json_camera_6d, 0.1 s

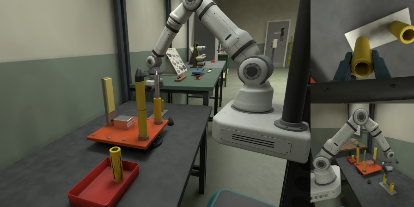R 1 -23 1140, 4 96 28, 62 -24 74, 33. Camera 409, -4 -96 -28
{"arm": {"position": [0.001, -0.023, 1.140], "rotation": [-0.781, -0.143, 0.607, 0.623, -0.240, 0.745], "gripper": 0.033}}

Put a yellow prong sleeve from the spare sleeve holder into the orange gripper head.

{"arm": {"position": [0.000, -0.066, 1.124], "rotation": [-0.797, -0.136, 0.588, 0.602, -0.244, 0.760], "gripper": 0.000}}
